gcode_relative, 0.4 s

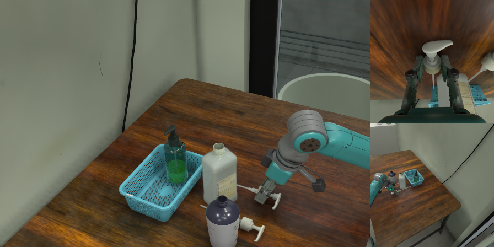R 806 284 771, 37 2 -93, -4 100 0, 30. Camera 539 1030 1576, 44 -67 -60, -86 -50 -7

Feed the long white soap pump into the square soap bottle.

G91 G1 X-12.9 Y-1.7 Z20.4 A5.5 B2.9 C-0.9 S0.0
